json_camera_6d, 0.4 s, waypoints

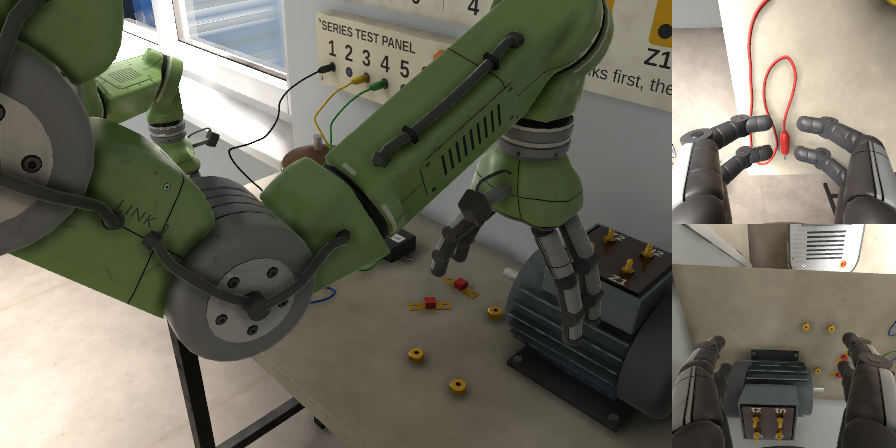R 172 62 602, 3 86 52, -70 -35 62, 126, tips 18 -74 147, 18 74 147, -18 74 147, -18 -74 147. L -275 -19 1111, 4 85 52, 62 39 -68, 23, tips 18 19 131, 18 -19 130, -18 -20 131, -18 19 130. Base. Camera 577, -3 -85 -52
{"right": {"position": [0.172, 0.062, 0.602], "rotation": [-0.712, 0.380, -0.590, -0.701, -0.353, 0.619], "gripper": 0.126, "thumb": [0.018, -0.074, 0.147], "index": [0.018, 0.074, 0.147], "middle": [-0.018, 0.074, 0.147], "ring": [-0.018, -0.074, 0.147]}, "left": {"position": [-0.275, -0.019, 1.111], "rotation": [0.784, -0.352, 0.512, 0.620, 0.386, -0.684], "gripper": 0.023, "thumb": [0.018, 0.019, 0.131], "index": [0.018, -0.019, 0.130], "middle": [-0.018, -0.020, 0.131], "ring": [-0.018, 0.019, 0.130]}, "base": [0.000, 0.000, 0.000]}

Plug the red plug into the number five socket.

{"right": {"position": [0.172, 0.062, 0.602], "rotation": [-0.712, 0.380, -0.590, -0.701, -0.353, 0.619], "gripper": 0.126, "thumb": [0.018, -0.074, 0.147], "index": [0.018, 0.074, 0.147], "middle": [-0.018, 0.074, 0.147], "ring": [-0.018, -0.074, 0.147]}, "left": {"position": [-0.278, 0.006, 1.122], "rotation": [0.768, -0.368, 0.525, 0.639, 0.383, -0.667], "gripper": 0.022, "thumb": [0.018, 0.019, 0.130], "index": [0.018, -0.019, 0.130], "middle": [-0.018, -0.020, 0.131], "ring": [-0.018, 0.019, 0.130]}, "base": [0.000, 0.000, 0.000]}
